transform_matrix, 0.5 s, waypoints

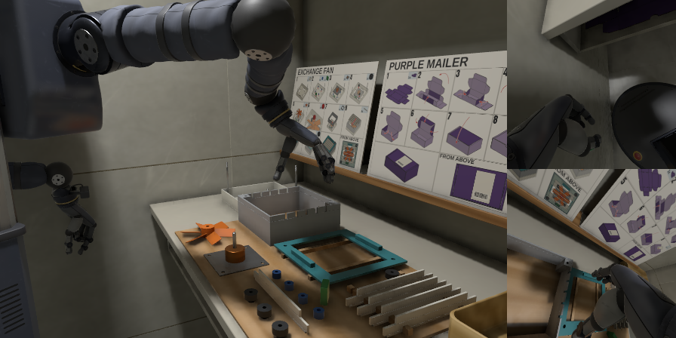R 374 -475 969, -16 -3 -99, 57 -82 -7, 96, tips 15 -12 123, 21 106 124, 4 106 125, -13 107 122, -28 104 102. L 155 129 737, -40 4 -91, -92 -3 40, 10, tips 15 -29 125, 15 -64 125, 6 -44 74, -10 -40 66, -22 -39 60. Base. Camera -427 -875 1189, 81 54 -22, 55 -83 -3
right matrix: 0.804 0.571 -0.163 0.374 0.574 -0.818 -0.033 -0.475 -0.153 -0.067 -0.986 0.969; gripper: 0.096; thumb: 0.015 -0.012 0.123; index: 0.021 0.106 0.124; middle: 0.004 0.106 0.125; ring: -0.013 0.107 0.122; little: -0.028 0.104 0.102
left matrix: 0.013 -0.915 -0.403 0.155 -0.999 -0.031 0.038 0.129 -0.047 0.402 -0.915 0.737; gripper: 0.010; thumb: 0.015 -0.029 0.125; index: 0.015 -0.064 0.125; middle: 0.006 -0.044 0.074; ring: -0.010 -0.040 0.066; little: -0.022 -0.039 0.060
base: 0.000 0.000 0.000

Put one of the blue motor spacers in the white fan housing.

right matrix: 0.954 0.249 -0.166 0.207 0.246 -0.968 -0.043 -0.510 -0.171 0.000 -0.985 0.896
left matrix: 0.013 -0.915 -0.402 0.155 -0.999 -0.031 0.038 0.129 -0.047 0.401 -0.915 0.737; index: 0.014 -0.065 0.126; middle: 0.006 -0.043 0.073; little: -0.021 -0.039 0.060
